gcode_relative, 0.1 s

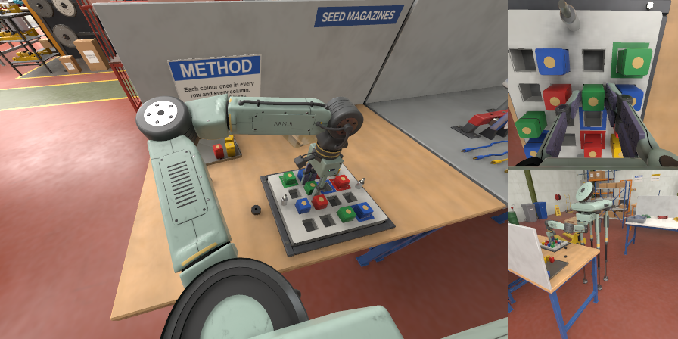R 522 -272 55, 0 0 -100, 100 3 0, 41. Base. Camera 234 -17 498, 66 -14 -74, -21 -98 0

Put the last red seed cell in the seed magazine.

G91 G1 X0.0 Y0.0 Z6.7
